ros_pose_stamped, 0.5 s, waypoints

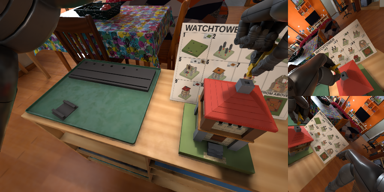R 428 -432 307, 0 0 -100, 98 22 0, 96, tips 15 -12 123, 21 106 124, 4 106 125, -13 107 122, -28 104 102. L 482 -161 274, 3 -4 -100, -99 11 -4, 1, tips 15 -36 124, 16 -59 125, 7 -45 63, -10 -43 56, -22 -42 51. Base. Camera 248 13 422, 65 16 -74, 17 -98 -6
right_pose: {position: {x: 0.4283, y: -0.4321, z: 0.3068}, orientation: {x: -0.624, y: -0.781, z: -0.001, w: 0.000}}
right_gripper: {position: 0.0960}
right_thumb: {thumb_x: 0.0150, thumb_y: -0.0121, thumb_z: 0.1231}
right_index: {index_x: 0.0211, index_y: 0.1056, index_z: 0.1242}
right_middle: {middle_x: 0.0040, middle_y: 0.1063, middle_z: 0.1253}
right_ring: {ring_x: -0.0125, ring_y: 0.1067, ring_z: 0.1216}
right_little: {little_x: -0.0281, little_y: 0.1044, little_z: 0.1022}
left_pose: {position: {x: 0.4817, y: -0.1606, z: 0.2744}, orientation: {x: 0.666, y: -0.745, z: 0.027, w: 0.003}}
left_gripper: {position: 0.0010}
left_thumb: {thumb_x: 0.0150, thumb_y: -0.0361, thumb_z: 0.1243}
left_index: {index_x: 0.0156, index_y: -0.0594, index_z: 0.1253}
left_middle: {middle_x: 0.0067, middle_y: -0.0449, middle_z: 0.0629}
left_ring: {ring_x: -0.0101, ring_y: -0.0431, ring_z: 0.0558}
left_little: {little_x: -0.0221, little_y: -0.0421, little_z: 0.0506}
base: {forward: 0.0000, left: 0.0000, turn_left: 0.000}

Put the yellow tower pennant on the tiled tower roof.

right_pose: {position: {x: 0.4291, y: -0.4314, z: 0.3068}, orientation: {x: -0.624, y: -0.781, z: 0.000, w: 0.000}}
right_thumb: {thumb_x: 0.0149, thumb_y: -0.0120, thumb_z: 0.1231}
left_pose: {position: {x: 0.4781, y: -0.1647, z: 0.2691}, orientation: {x: 0.666, y: -0.746, z: 0.028, w: 0.004}}
left_gripper: {position: 0.0000}
left_thumb: {thumb_x: 0.0171, thumb_y: -0.0534, thumb_z: 0.1175}
left_index: {index_x: 0.0185, index_y: -0.0418, index_z: 0.1186}
left_middle: {middle_x: 0.0066, middle_y: -0.0449, middle_z: 0.0628}
left_ring: {ring_x: -0.0100, ring_y: -0.0396, ring_z: 0.0575}
left_little: {little_x: -0.0217, little_y: -0.0421, little_z: 0.0505}
base: {forward: 0.0000, left: 0.0002, turn_left: 0.000}
